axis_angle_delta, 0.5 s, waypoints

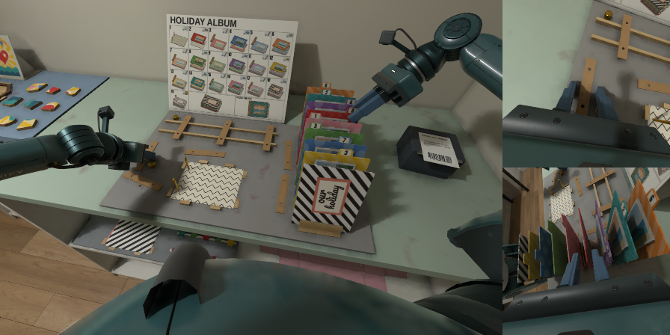R 463 -353 169, 10 66 -74, 88 -40 -24, 22. L 607 169 25, 60 -23 -77, -37 -93 0, 37. Base. Head -14 49. Camera 105 -19 470, 64 -16 -75, -25 -97 0

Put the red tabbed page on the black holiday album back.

right position: 0.0 0.1 -0.1; rotation: -0.74 -0.55 0.39 0.1; gripper: 0.0
left position: 0.0 0.0 -0.2; gripper: 0.0
base: 0.0 0.0 0.0
head: 0.1 -0.1
